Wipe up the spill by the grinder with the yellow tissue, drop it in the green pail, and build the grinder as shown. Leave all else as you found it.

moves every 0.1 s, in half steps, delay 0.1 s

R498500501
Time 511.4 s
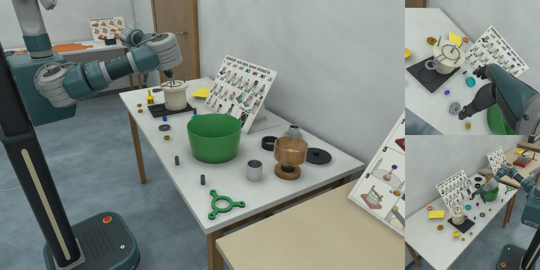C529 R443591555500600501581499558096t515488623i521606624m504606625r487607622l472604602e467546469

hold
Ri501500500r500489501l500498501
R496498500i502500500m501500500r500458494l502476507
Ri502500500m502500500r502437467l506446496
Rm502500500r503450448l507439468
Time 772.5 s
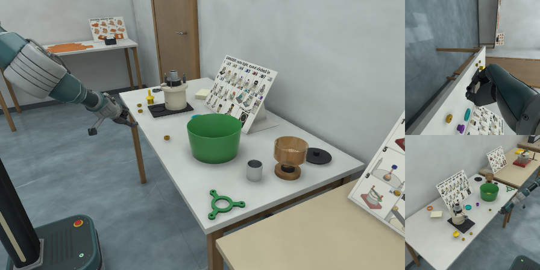C529 R419625507555570545437500577004t516534624i516561625m507545563r490543557l478542552e401540402

hold
R498496501
hold
R496496502
hold
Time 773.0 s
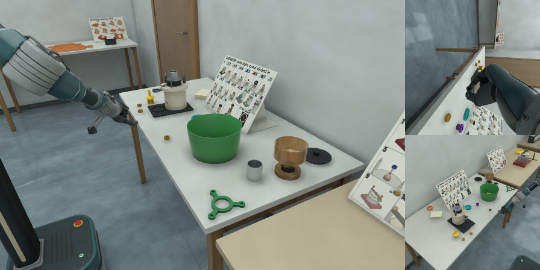C529 R419624507555570545437500577004t516534624i516561625m507545563r490543557l478542552e401540402

R497496504501502502500
R498486514510510515500t499506498i500494498m500499501
R497474526519518529500t499505498
R496466536522524538500m500499501r500499501l500499501
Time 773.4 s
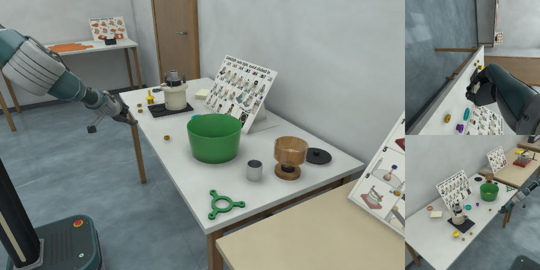C529 R418622509552572546441492580003t516534624i516561625m507545564r490543557l478542552e401540402

R497462542524526542500i501495499m500500501
R498460544523528545500m500500502r500499501
R497460542523530545500r500500501l501500501
R497460542520532544500t501504499
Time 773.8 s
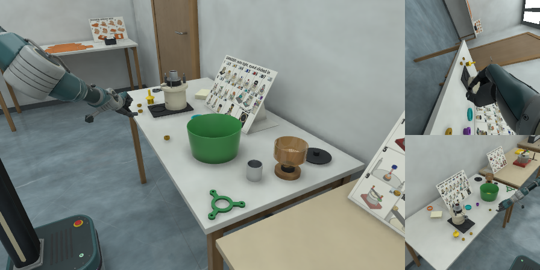C529 R418615517537579550464463586003t515534624i516561625m507544565r490542558l478541553e399544403

R495462543518532545500t501505499
R496460545516530546500t501504499
R497460542515530546500
R496460545512532546500
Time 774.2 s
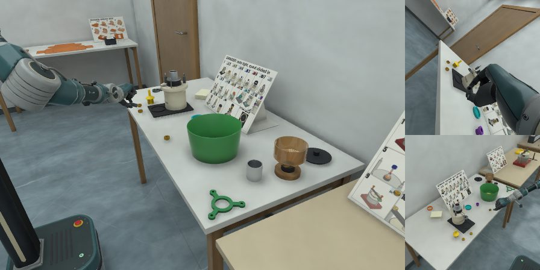C529 R417607526521582553499446584003t516534624i516561625m507544566r490542559l479541553e393553405

R493462544510532546500
R495462543508532547500
R498460544506532546500
R498462544504532547500t500505499
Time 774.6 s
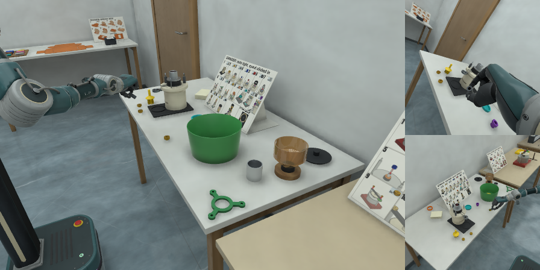C529 R416599535504583556537446576003t516534624i516561625m507544566r490542559l479541553e379568413

R498462544504532547500
R497460542501532547500
R497460542499532547500
R498462544496530549500t501506498i501493498
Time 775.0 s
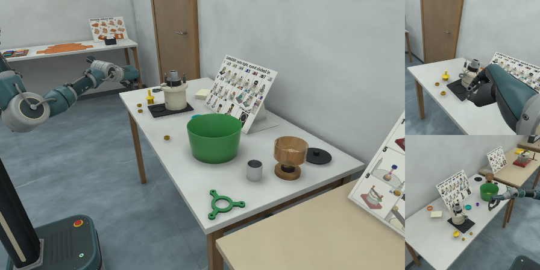C529 R416591543488580559570465562003t515534624i516561625m507544566r490542559l479541553e369578428

R498464544495530547500t501507498i501492498m500500499r500500499l500500499e496510581
R498466539493526544500t501508497i501491497m500500498r500500498e524494560
R498470530493522535500t501507498i501492497m500501498r500501498l500501498e540484538
R497482517495514521500t501506499i501494498l500501499e532486519
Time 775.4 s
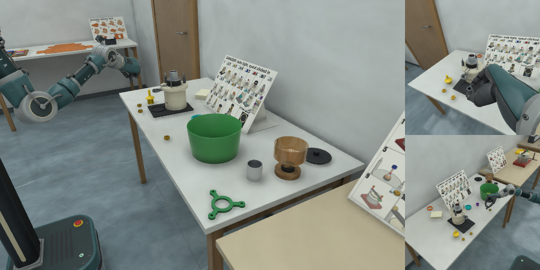C529 R415583552473575560588494547003t515534624i516560625m507544565r490542557l478541552e372578441

Rt501507498i501493498e513494507
Rt501507498i501495498
Rt500505499i500496499m500499501r500499501l501499501
Rm500499502
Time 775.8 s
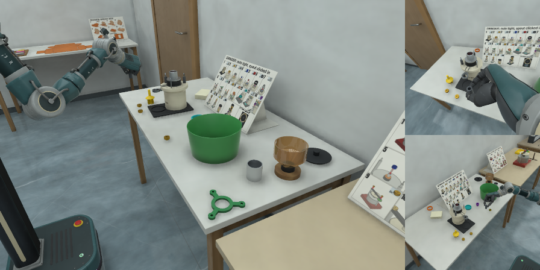C529 R415582553471574561590500543004t516534624i516561625m507545564r490543557l478542552e374577442

Rr500499502l501499502
R496498502
R495498503
hold
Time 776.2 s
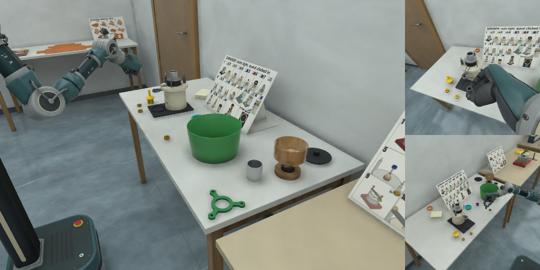C529 R415582553471574561590500543003t515534624i515561625m507544566r490542559l479540553e373577442

R496500502
hold
hold
B503501500
B510502500
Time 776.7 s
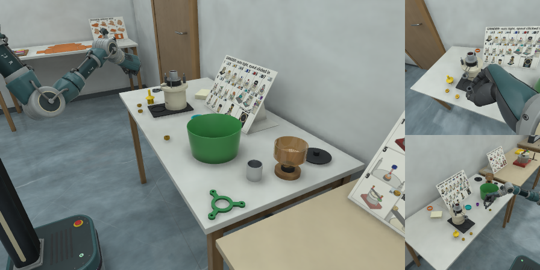C529 R415582553471574561590500543003t515534624i515561625m507544566r490542559l479540554e374577443

B520504500
B530506500
B538508500
B545510500
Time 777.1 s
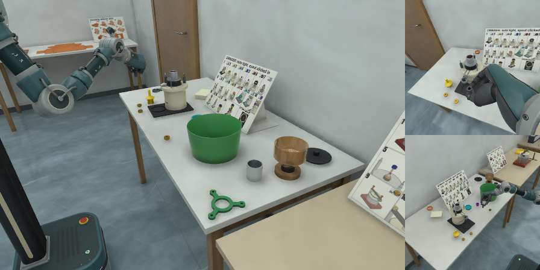C529 R424582560471574561590500543003t515534624i515561625m507544566r490542559l479540554e383577450

B549511500
R498500501 B552511499
B551511499
B548511499
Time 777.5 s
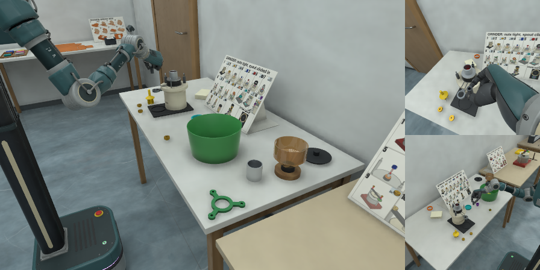C529 R442582574471574561590500543003t515534624i515561625m507544566r490542559l479540554e400577463

B543510500
B537508500
B529506500
B519504500
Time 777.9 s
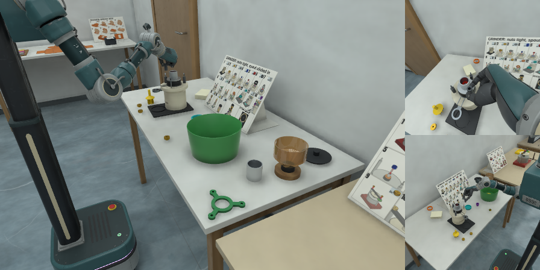C529 R455582584471574560590500543003t515534624i515561625m507544566r490542559l479540554e413577473

B509502500
hold
hold
hold
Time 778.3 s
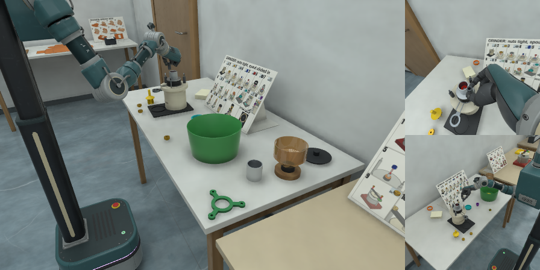C529 R456582585471574561590500543003t515534624i515561625m507544566r490542559l479540554e415577474

hold
hold
hold
hold
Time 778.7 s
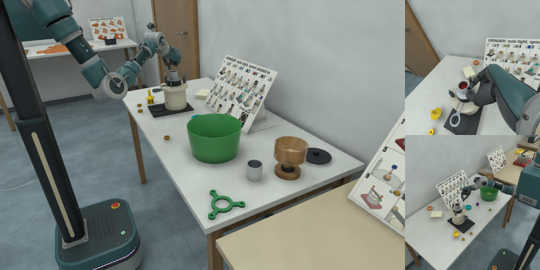C529 R457582585471574561590500543003t515534624i515561625m507544566r490542559l479540554e415577474

hold
hold
R496514502500516500500e489506501
R497530504500528500500e479510499
R495536503499526498500m499500501e486506494
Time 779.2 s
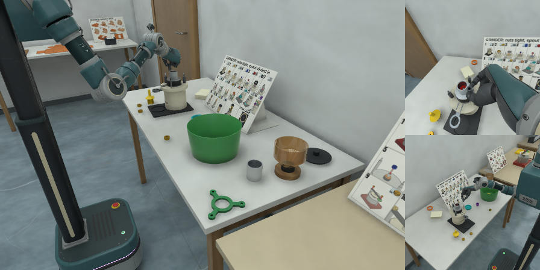C529 R457585585477574563594500534003t515534624i515561625m507544566r490542559l479540554e413578474

R496534502499516498500e499500489
R498522501
hold
hold
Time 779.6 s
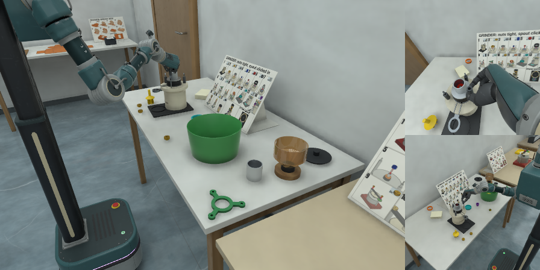C529 R457590586482574564596500527003t515534624i515561625m506544566r490542559l479540554e412578473

hold
hold
hold
R496498500
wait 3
R498504496496500506500
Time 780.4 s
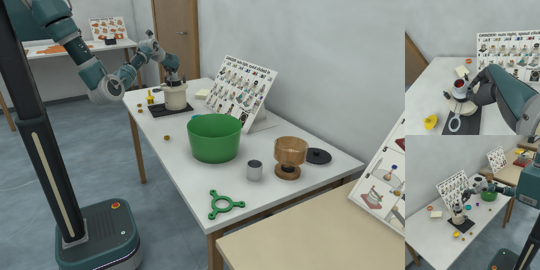C529 R457589586482574564596500527003t515534624i515561625m506544566r490542559l479540554e412578473

R499510494494500510500
R500510496495500507500
R497510499
R496508502
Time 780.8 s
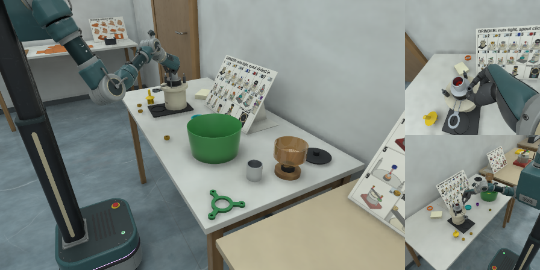C529 R457591584478575562596505527003t515534624i515561625m506544566r490542559l479540554e413578473

R496506502
R496506502
R497510499
R497510499
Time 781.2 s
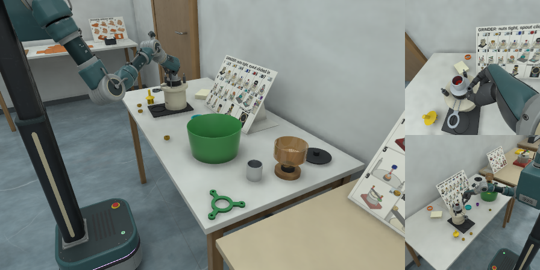C529 R457593585478575562596505527003t515534624i515561625m506544566r490542559l479540554e413578473

R498510501
hold
hold
hold
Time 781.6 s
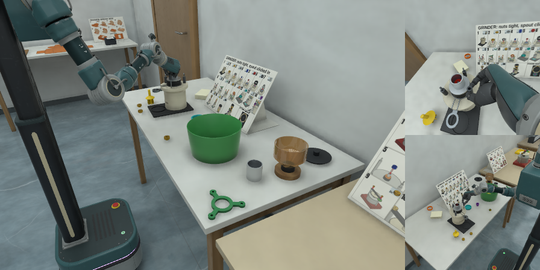C529 R457595585478575562596505527003t515534624i515561625m506544566r490542559l479540554e412578473

R496510500
R496520500
R496526500
R498526501
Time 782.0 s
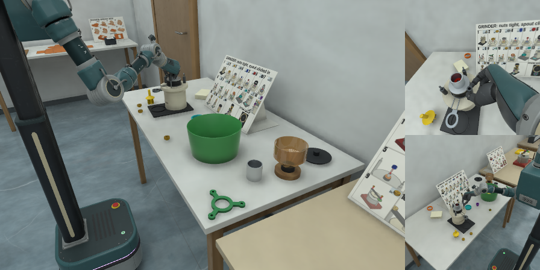C529 R457598584478575562596505527003t515534624i515561625m506544566r490542559l479540554e411579472

R498524501
R498524501
R497524499
R498524501
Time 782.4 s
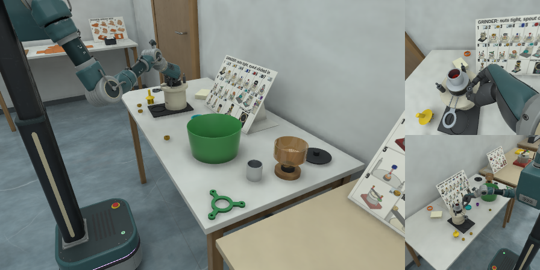C529 R457603584478575562596505527003t515534624i515561625m506544566r490542559l479540554e410579472

R498520501
R496514502
R496508500
hold
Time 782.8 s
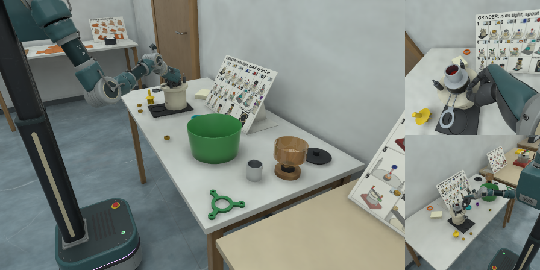C529 R457607585478575562596505527003t515534624i515561625m506544566r490542559l479540554e409580472

R498502501t501506498i501494498
Rt501507498i501493498m500500499r500500499
R498502501t501506498i501495498l500500499
Rt500502500i500499500l500500499
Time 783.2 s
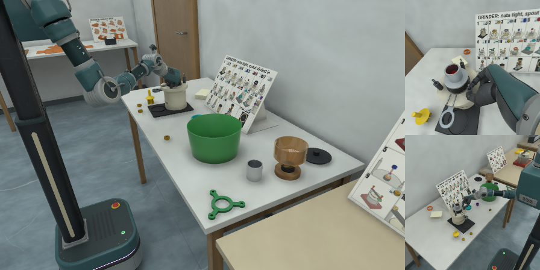C529 R457607585478575562596505527003t515534624i516560625m506544566r490542559l479540554e409580472

Rt500499500i500501500m500500501r500500501l500500501
R498500501t500499500i500502500r500500501l500500501
Rt500498500i500502500
Rt499498500i499503500
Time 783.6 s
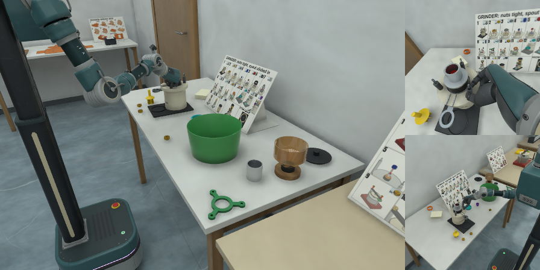C529 R457607584478575562596505527006t515532624i516562625m506544566r490542559l478540554e409580472

Rt499495500i499505500m500500501r500500501l501500501
Rt500495500i500503500m500499503r500498503l501499502
Rt500497500i500502500m500498504r500499505l500499504
Rm500499504r500499505l500499504
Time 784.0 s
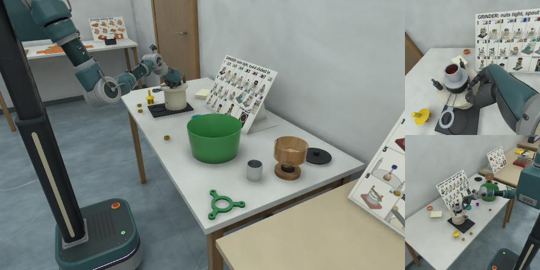C529 R457607584478575562596505527012t515528625i515566625m506544568r490541560l479540555e409580472

Rr500500502l500500503
Rm500500502r500500502
R496494502m500500502
R496482502m500501502e510496497
